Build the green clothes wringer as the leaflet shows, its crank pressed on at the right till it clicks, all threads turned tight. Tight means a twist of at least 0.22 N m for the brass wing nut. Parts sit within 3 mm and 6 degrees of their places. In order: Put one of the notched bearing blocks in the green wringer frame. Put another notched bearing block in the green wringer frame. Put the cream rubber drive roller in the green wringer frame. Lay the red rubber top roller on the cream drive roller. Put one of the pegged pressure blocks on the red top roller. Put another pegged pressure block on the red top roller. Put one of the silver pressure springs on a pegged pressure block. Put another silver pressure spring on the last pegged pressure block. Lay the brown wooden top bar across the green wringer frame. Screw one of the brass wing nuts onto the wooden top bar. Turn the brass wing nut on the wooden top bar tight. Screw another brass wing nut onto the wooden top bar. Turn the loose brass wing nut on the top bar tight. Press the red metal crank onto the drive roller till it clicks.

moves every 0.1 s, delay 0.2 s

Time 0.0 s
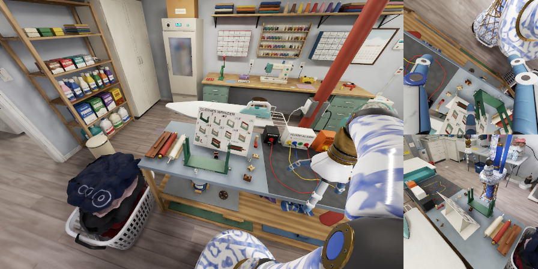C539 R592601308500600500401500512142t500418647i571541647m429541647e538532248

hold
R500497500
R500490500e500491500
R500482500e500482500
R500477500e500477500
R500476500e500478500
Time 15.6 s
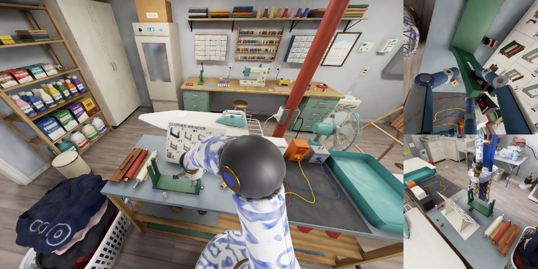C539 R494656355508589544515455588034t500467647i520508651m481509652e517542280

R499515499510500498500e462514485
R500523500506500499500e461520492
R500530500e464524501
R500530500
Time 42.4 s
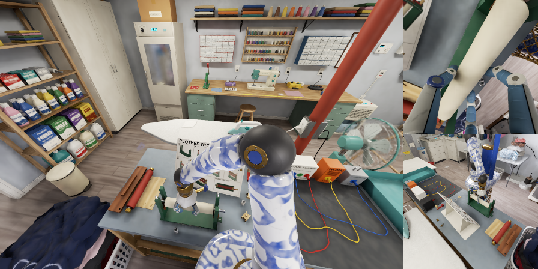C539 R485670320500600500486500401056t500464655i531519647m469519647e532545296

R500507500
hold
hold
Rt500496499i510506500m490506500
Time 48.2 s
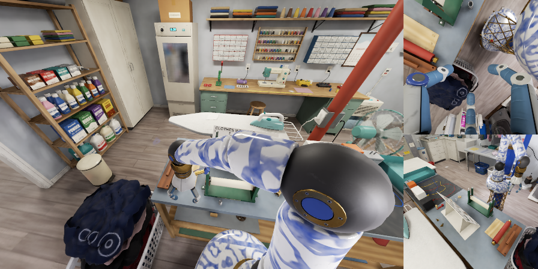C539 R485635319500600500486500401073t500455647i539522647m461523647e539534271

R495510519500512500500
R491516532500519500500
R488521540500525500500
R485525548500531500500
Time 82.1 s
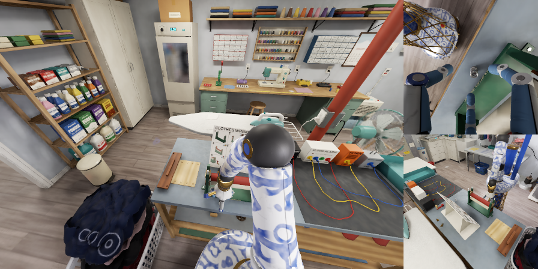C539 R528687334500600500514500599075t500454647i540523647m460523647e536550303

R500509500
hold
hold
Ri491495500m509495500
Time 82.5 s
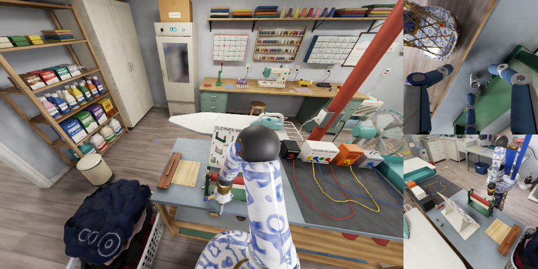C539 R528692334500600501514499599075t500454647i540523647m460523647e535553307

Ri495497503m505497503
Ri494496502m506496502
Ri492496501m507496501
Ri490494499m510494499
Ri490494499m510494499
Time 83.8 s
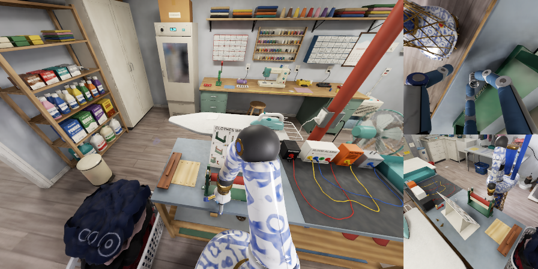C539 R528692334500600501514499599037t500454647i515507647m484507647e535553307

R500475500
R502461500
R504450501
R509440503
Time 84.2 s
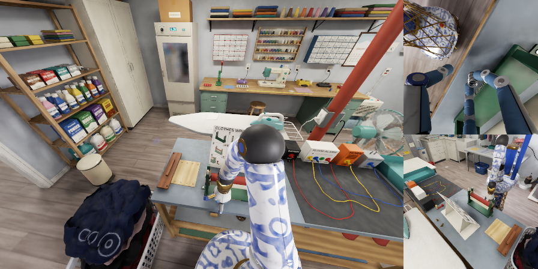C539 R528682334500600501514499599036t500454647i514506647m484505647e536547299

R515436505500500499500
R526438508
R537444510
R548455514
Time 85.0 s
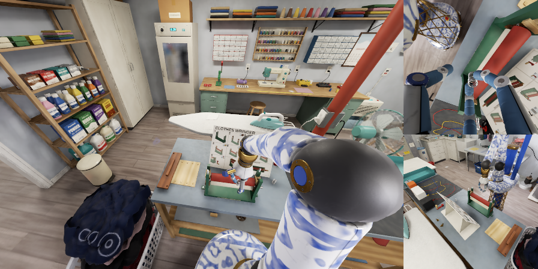C539 R556641343500600501514499599036t500454647i514506647m484505647e547535274

R546497514
R530507509
R516514505
R506511502
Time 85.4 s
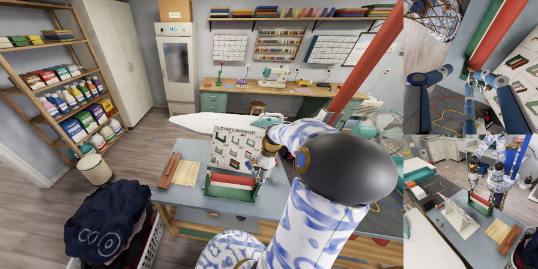C539 R575640348500600501513500599036t500454647i514506647m484505647e552538281

R501504500
R500500500
hold
R500501500
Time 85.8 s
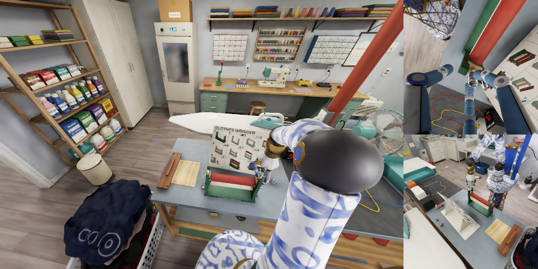C539 R577643349500600501514499599036t500454647i514506647m484505647e553538283

R500504500
R500508501500500501500
R500511501
R500511501
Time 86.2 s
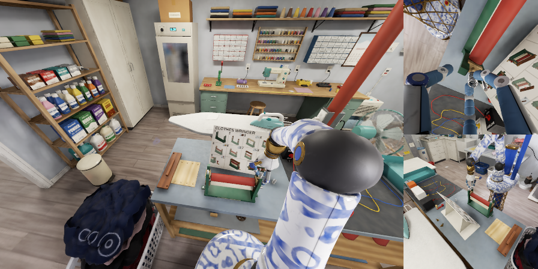C539 R577644349501600501514499599036t500454647i514506647m484505647e553539284

R500510500
R500509500
hold
hold
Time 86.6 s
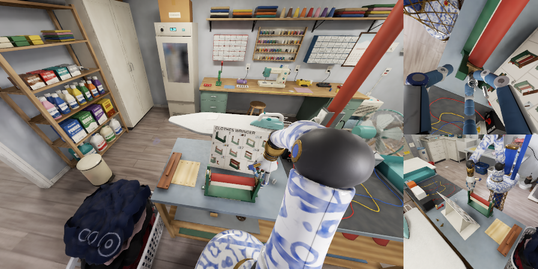C539 R577649349500600501514499599036t500454647i514506647m484506647e554540286

hold
Ri506504500m493504500
Ri506503499m494503499
Ri506503499m494503499
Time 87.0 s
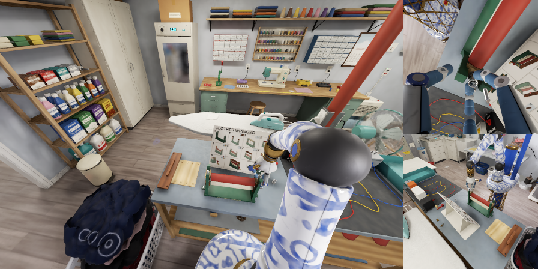C539 R577649349500600501514499599039t500454647i516507647m482507647e554540286

Ri506504500m493505500
Ri507506500m494506500
Rm496505500
Rm499503500
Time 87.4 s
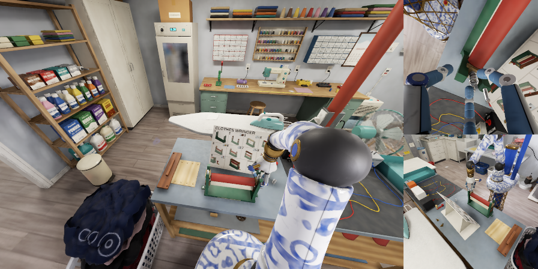C539 R577649349500600501514499599051t500454647i524513646m474513647e554540286

hold
Rm500501500
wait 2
R501488500t500502500i511507500m489507500
R502475500t500499500i514508500m486508500
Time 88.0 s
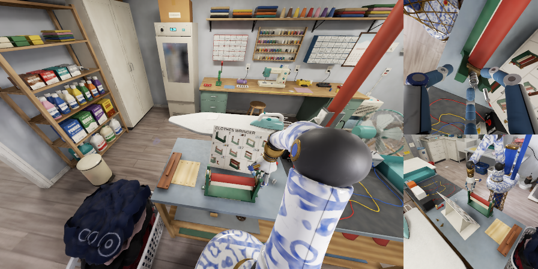C539 R577649349500600501514499599054t500454647i526515646m474515647e554540286

R505464502t500499500
R511463505i506504500
R522474510
R534490515
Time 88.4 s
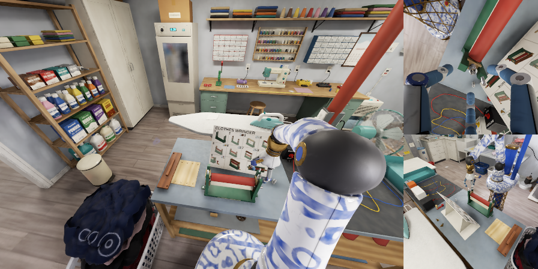C539 R580635351500600501514499599075t500454647i539523647m461522647e553538282

R546508521
R552522524
R553534523
R550542521
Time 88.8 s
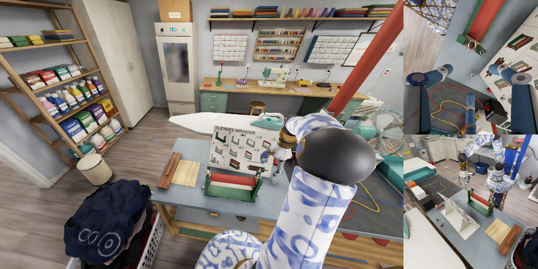C539 R596637358499600500514500599076t500454647i540523647m460523647e561544292

R544550518e527536535
R535556516
R524559511
R516557507
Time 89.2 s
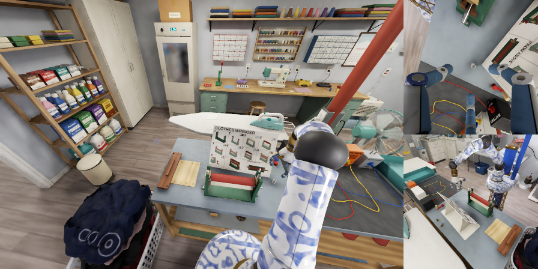C539 R614657366499600500514500599076t500454647i540523647m460523647e572559307

R508545503
R503531502
R500517501
R499506500
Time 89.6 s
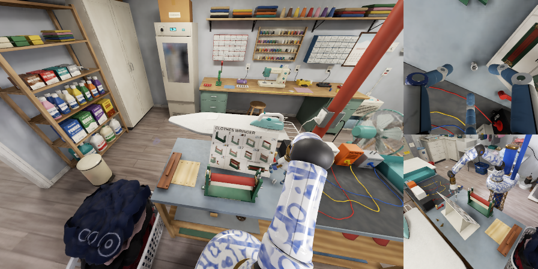C539 R619676368500600500514500599076t500454647i540523647m460523647e578570313

hold
hold
R500509500
R500519500
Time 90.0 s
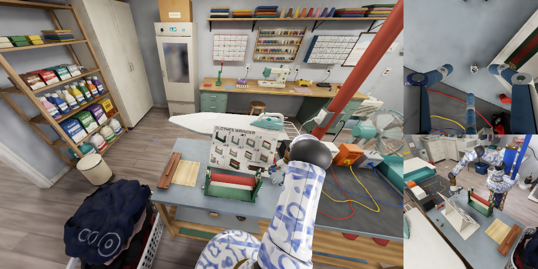C539 R619677368500600501514499599076t500454647i540523647m460523647e578570314

R500525500
R500525500
R500522500
R500517500
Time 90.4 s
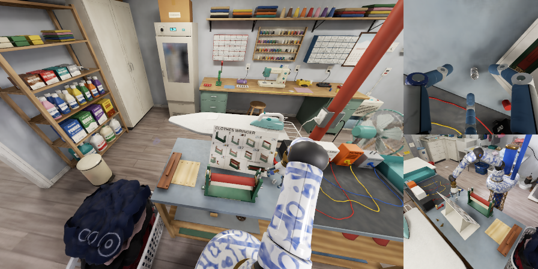C539 R619686369500600501513499599076t500454647i540523647m460523647e580575316

R500509500
hold
hold
Ri491495500m509495500
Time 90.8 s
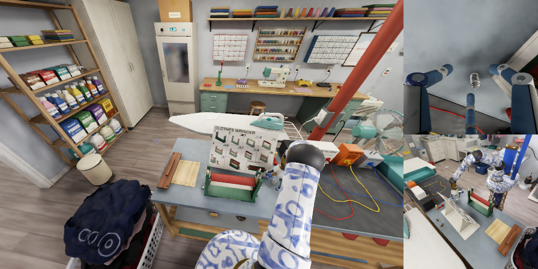C539 R619691369500600501514499599076t500454647i540523647m460523647e581578317

Ri495497503m505497503
Ri494496502m506497502
Ri493496501m507496501
Ri491495500m510495500
Ri491495499m510495499
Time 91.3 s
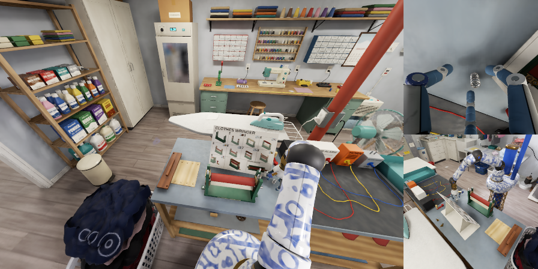C539 R619691369500600501514499599062t500454647i531518649m469518649e581578317

Ri491495499m509495499
Ri491495499m509494499
Ri491495498m509494498
Ri491495498m509495498
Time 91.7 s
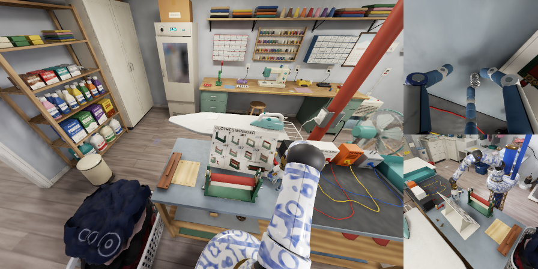C539 R619691369500600501514499599046t500454647i520512648m480511648e581578317

Ri491495497m510495497
Ri491495498m509495497
R500498500i490496497m510495496
R500489500m510497497
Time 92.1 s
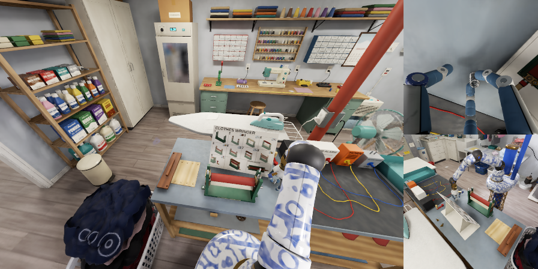C539 R619691369500600501514499599037t500454647i516507647m485507647e581578317

R500478500m509499497
R499464499i491499497
R497455499
R493446499
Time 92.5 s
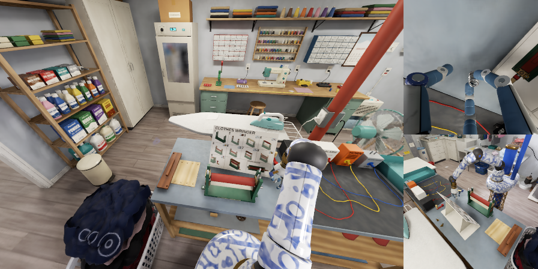C539 R618683368500600501514499599036t500454647i515506647m485505647e579573315

R488440499500500500500
R481437499
R474440498
R465447497
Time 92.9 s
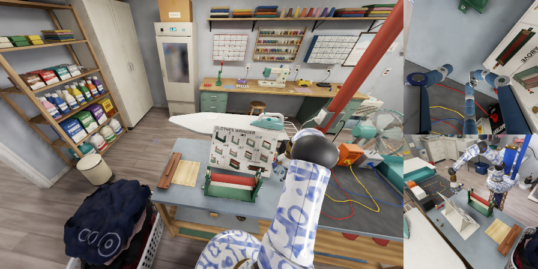C539 R612655368500600502514498599036t500454647i516506647m485506647e572559307

R457452496
R449461496
R443470496
R438480495
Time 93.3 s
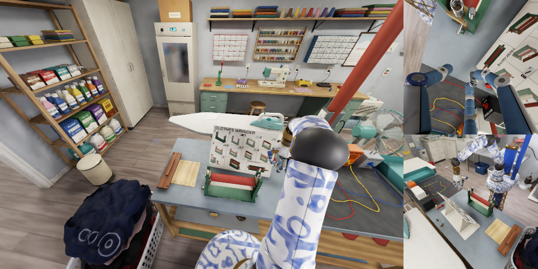C539 R597639366500600502514498599036t500454647i516506647m485506647e561548298

R436487494
R435494495
R435500495
R434503495
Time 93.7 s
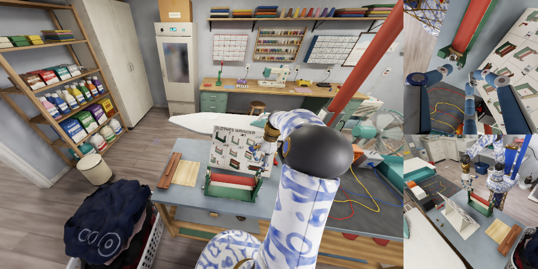C539 R567633363500600502514498599036t500454647i516506647m485506647e551541290

R434504495
R435505495
R436505495
R437504494
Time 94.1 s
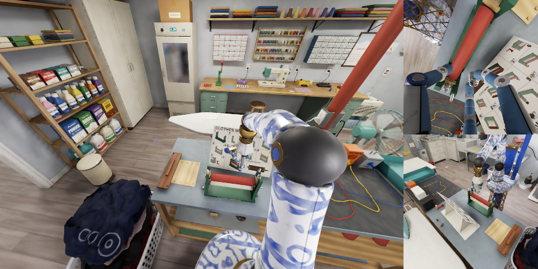C539 R540635361500600501514499599036t500454647i516506647m485506647e543539286

R438505494
R444509495
R454513497
R470517498
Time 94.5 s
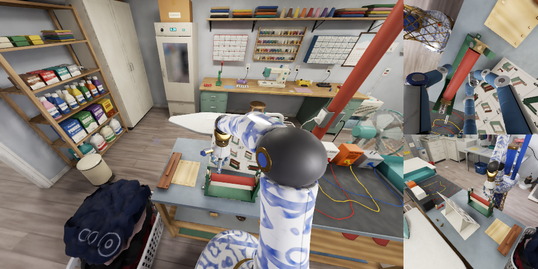C539 R516638358500600501514499599036t500454647i516506647m485506647e536540287

R485518499
R495513499
R499504500500500500500
hold
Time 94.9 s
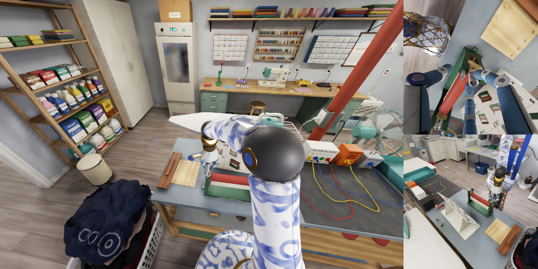C539 R510644358500600501514499599036t500454647i516506647m485506647e532542290

hold
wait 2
R502499501501500501500
R503498502
hold
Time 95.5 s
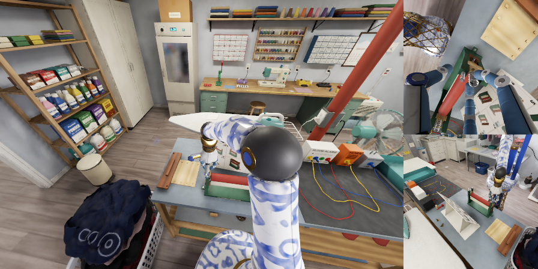C539 R510644358500600501514499599036t500454647i516506647m485506647e533542290

R500498501
hold
hold
R500504500500499501500
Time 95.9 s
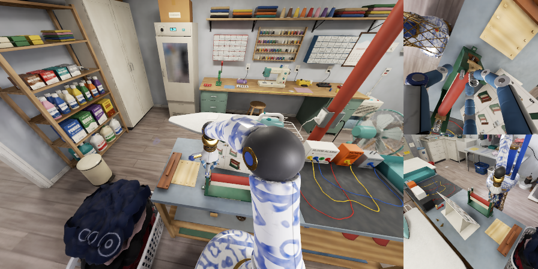C539 R510643359499600502514498599036t500454647i516506647m485506647e533542290

R500509500501499501500
R500511500
R499510499
R500510499
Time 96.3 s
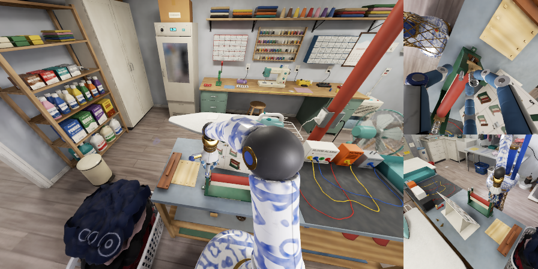C539 R510645359498600503513498599036t500454647i516506647m485506647e533542291

R500509500
R501505500
hold
hold
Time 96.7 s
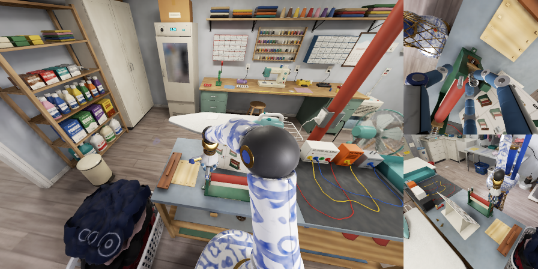C539 R510649359498600503513498599036t500454647i516506647m485506647e532543292

hold
Ri506504500m494504500
Ri506503499m494503499
Ri506503499m494503499
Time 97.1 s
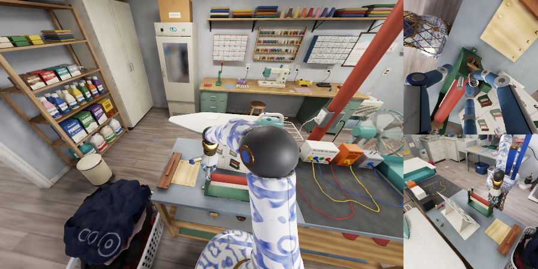C539 R510649359498600503513498599037t500454647i516506647m485506647e532543292

Ri506504499m494504499
Ri507506500m493506500
Ri505505501m495505501
Rm497504501
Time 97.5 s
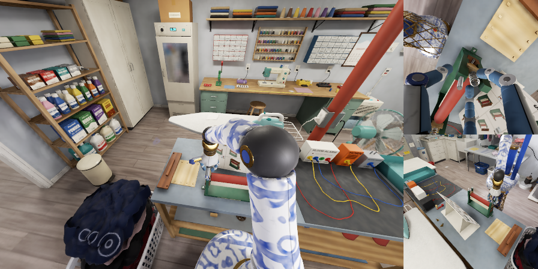C539 R510649359498600503513498599048t500454647i523511646m478510646e532543292

Ri500501500
Ri500501500
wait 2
R500490500t500508500i507504500m493504500
R500480500
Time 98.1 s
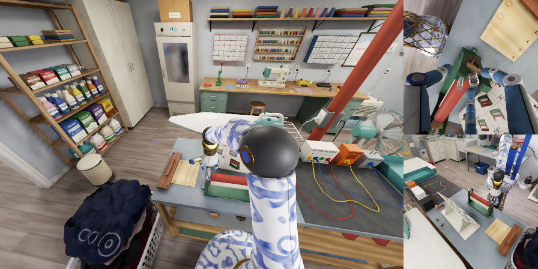C539 R510649359498600503513498599055t500454647i526515647m474515647e532543292

R500470500499500500500
R500466500
R500469500498500499500
R500478499
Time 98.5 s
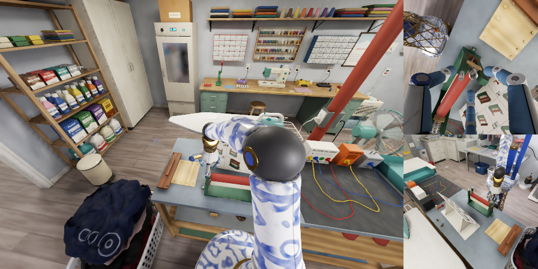C539 R510638359498600502513498599060t500461647i533519647m468519647e534541288

R500489500
hold
hold
hold
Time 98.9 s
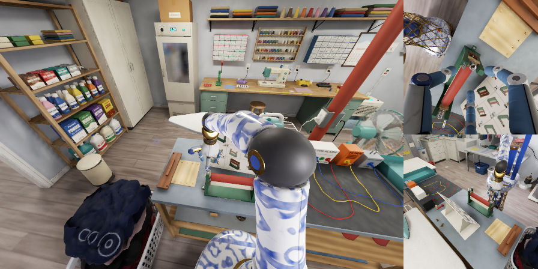C539 R510632358499600501513499599060t500461647i533519647m467519647e534540286

B502499500
B508496500
B516491500
B525486500
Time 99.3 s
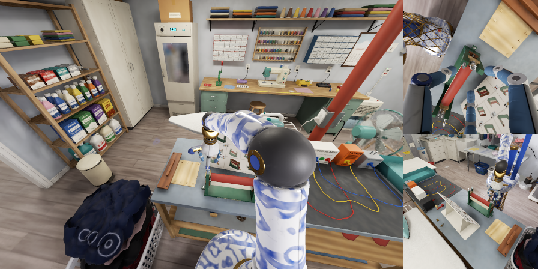C539 R510632359499600501513499599060t500461647i533519647m467519647e534540287

B533481500
B538478500
R501500501 B542477500
B543476500
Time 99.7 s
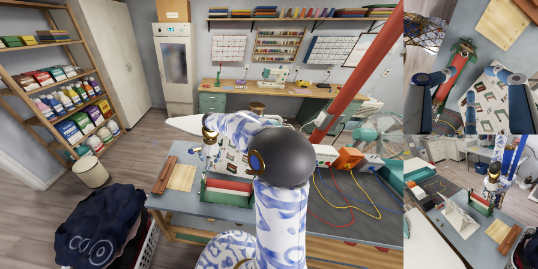C539 R510632358499600501513499599060t500461647i533519647m467519647e532540284

B543476500
B540477500
B536480500
B529484500
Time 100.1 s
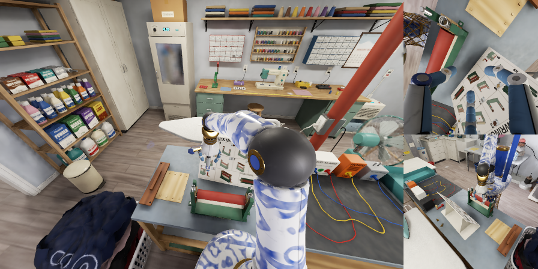C539 R510632358499600501513499599060t500461647i533519647m467519647e534540286

B522488500
B514493500
hold
hold
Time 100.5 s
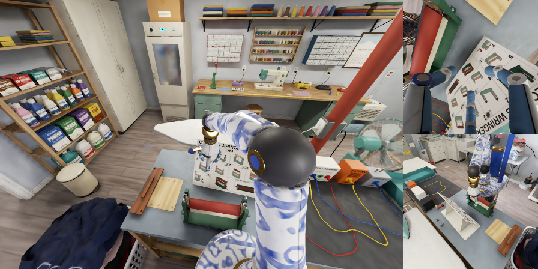C539 R510632358499600501513500599060t500461647i533519647m467519647e534540286

hold
hold
hold
R490504500500495500500
